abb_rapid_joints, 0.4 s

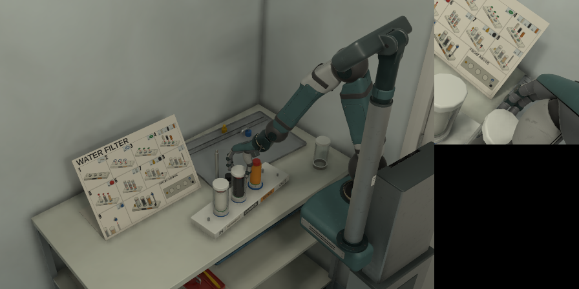R joints -24 11 141 -10 18, 438 199 163, -3 19 -98, 98 18 0, 53, tips 13 13 124, 25 79 126, 7 82 125. Torso joints 691. Base. Camera -696 1084 1378, 65 -46 -61, -58 -81 -1
MoveAbsJ [-24.4,11.1,140.6,-10.1,17.8], vmax, fine, tool0;
g_MoveTo 52.5;
Set_thumb [12.5,13.3,124.3];
Set_index [24.8,79.4,125.7];
Set_middle [6.8,82.3,125.5];
Set_torso [690.8];
Set_base [0.0,0.0,0.0];

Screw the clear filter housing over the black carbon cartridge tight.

MoveAbsJ [-23.9,11.1,140.7,-10.0,17.9], vmax, fine, tool0;
g_MoveTo 76.1;
Set_thumb [14.2,2.4,124.3];
Set_index [23.9,93.0,124.7];
Set_middle [6.5,92.6,125.3];
